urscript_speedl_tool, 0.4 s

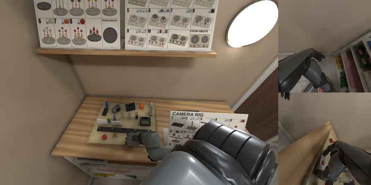R -47 716 311, -6 91 42, -100 -7 1, 28, tips 14 14 123, 26 74 125, 6 44 70, -13 40 62. L -358 928 -128, 41 60 69, 81 -59 3, 96, tips 17 13 122, 29 -106 123, 6 -107 125, -18 -107 121. Base. Head -40 42. Camera 1618, 0 67 74, 100 0 0

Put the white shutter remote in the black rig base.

speedl(in_tool([-0.011, 0.001, -0.023, 0.00, 0.00, 0.00]), a=5) # right
rq_move(218) # right
set_thumb([0.000, 0.000, 0.000]) # right
set_index([0.000, 0.000, 0.000]) # right
set_middle([0.000, 0.000, -0.008]) # right
set_ring([0.000, 0.001, -0.008]) # right
speedl(in_tool([0.000, 0.000, 0.000, 0.00, 0.00, 0.00]), a=5) # left
rq_move(0) # left
set_thumb([0.000, 0.000, 0.000]) # left
set_index([0.000, 0.000, 0.000]) # left
set_middle([0.000, 0.000, 0.000]) # left
set_ring([0.000, 0.000, 0.000]) # left
set_base([0.000, 0.000, 0.000])
set_head([0.00, 0.00])
